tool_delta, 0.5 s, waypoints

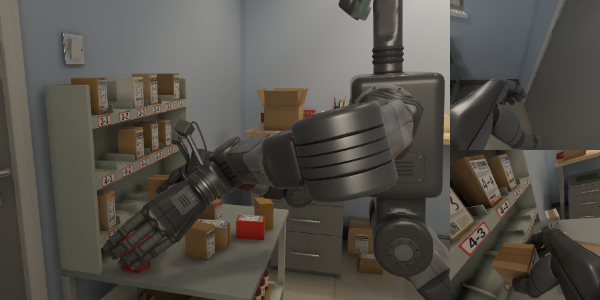R -194 366 1255, -77 60 23, 28 0 96, 46, tips 14 15 124, 21 75 125, 4 76 125, -13 76 121, -28 72 109. L -167 276 652, -74 64 22, 28 0 96, 75, tips 15 -2 125, 21 -92 126, 4 -92 125, -13 -92 122, -28 -94 108. Base. Camera 1237, 0 19 98, 100 1 0

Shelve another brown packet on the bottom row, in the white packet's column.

R530501545499500501486t500515498i500494499m500495499r500498500l500501500 L500500500500499500501t500501500i500500500m500500500r500500500l501500500 B500500500
